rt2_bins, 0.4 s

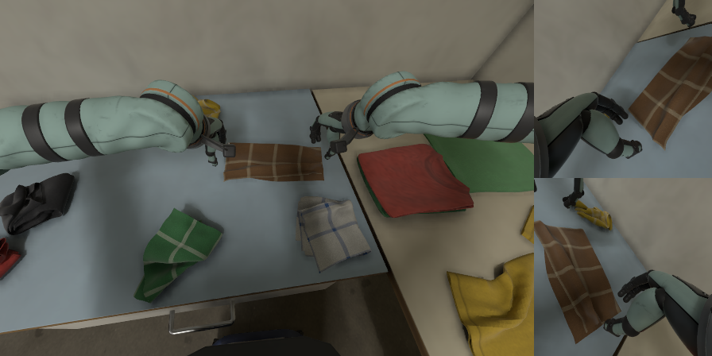R 563 -171 199, 1 1 -100, 95 32 1, 40, tips 13 13 104, 18 65 105, 4 66 105. L 560 65 199, 1 -1 -100, -98 20 -2, 40, tips 13 -13 104, 18 -65 105, 3 -66 105. Base. Head -5 38. Camera 229 -8 565, 57 -7 -82, -8 -100 2

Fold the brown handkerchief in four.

0 134 137 128 128 127 156 123 128 127 128 128 128 128 128 129 128 127 127 128 128 128 96 123 128 129 128 128 127 128 128 128 128 128 128 128 128 128
